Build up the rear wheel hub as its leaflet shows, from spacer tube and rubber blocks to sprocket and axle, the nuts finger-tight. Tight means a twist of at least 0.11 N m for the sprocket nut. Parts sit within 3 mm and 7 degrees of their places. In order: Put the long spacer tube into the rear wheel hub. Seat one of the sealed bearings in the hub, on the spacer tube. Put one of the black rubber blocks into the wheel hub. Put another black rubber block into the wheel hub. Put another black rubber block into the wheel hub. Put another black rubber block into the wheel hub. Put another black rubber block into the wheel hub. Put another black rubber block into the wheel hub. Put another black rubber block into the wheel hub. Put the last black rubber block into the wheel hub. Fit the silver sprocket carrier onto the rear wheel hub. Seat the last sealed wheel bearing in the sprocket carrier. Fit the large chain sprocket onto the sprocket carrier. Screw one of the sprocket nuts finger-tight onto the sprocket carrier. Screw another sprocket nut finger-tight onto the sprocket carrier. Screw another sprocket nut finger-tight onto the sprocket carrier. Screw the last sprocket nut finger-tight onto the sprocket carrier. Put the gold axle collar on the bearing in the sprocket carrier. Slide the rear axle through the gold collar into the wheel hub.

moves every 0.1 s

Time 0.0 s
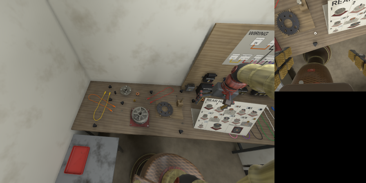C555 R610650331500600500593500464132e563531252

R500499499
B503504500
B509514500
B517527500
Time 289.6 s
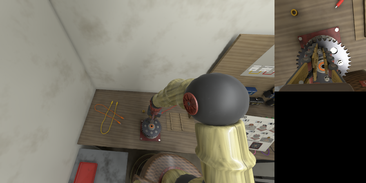C555 R530709331500600499593500462011e541549281

R501499499501559500500
R501499499501559500500
R501499499500559500500
R501499499500559500500
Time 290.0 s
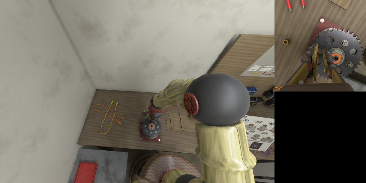C555 R530709331500600500529500404011e541549281

R501499499500560499500
R501499499500560499500
R501499499501559499500
R501499499501558499510
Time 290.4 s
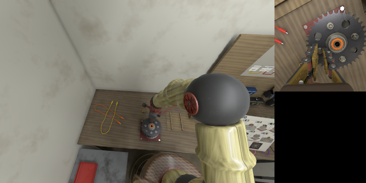C555 R530709331500600500444500417011e541549280

R501499499500554499507
R501499499500547500500
R501499498501528500500
R501498498501507499500
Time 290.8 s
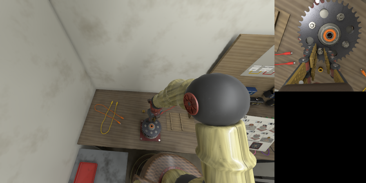C556 R530709331500600500409500458019e541549280

R500498498500482499500
R500498499500461500500
R500498499500449501500
R501498499500443501500
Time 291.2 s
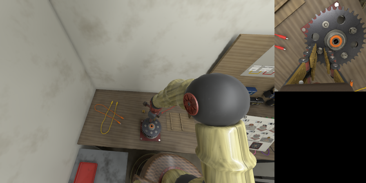C556 R530709331500600500448500415019e541549280

R501499498500441500500
R501499498500441500500
R500498499500441500500
R500498499500441501500
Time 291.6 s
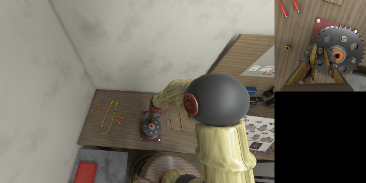C556 R530709331500600500534500406019e541549280

R501498499500440501500
R501499499500440500500
R501498499500441500500
R500498499500442500481
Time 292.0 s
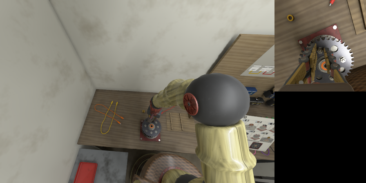C556 R530709331500600500594500467019e541549280

R501498499500446500500
R501499498500453500500
R501499499500472500500
R500499499500490500500
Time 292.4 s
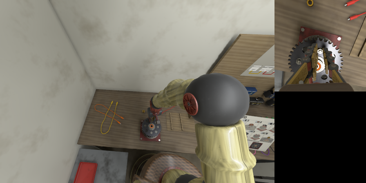C555 R530709331500600500598500522013e541549280

R500498499
hold
hold
hold
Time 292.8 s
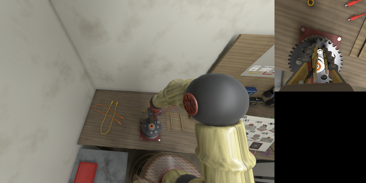C556 R530709331500600500598500522012e541549280

R500498499500520500500
R500498499500540500500
R501498499500552500500
R501498499501557500500
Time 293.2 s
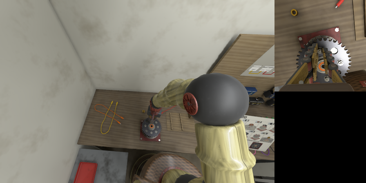C556 R530709331500600499593500462012e541549280

R501498499501559500500
R501498499500559500500
R501498499500559500500
R501498499500559499500
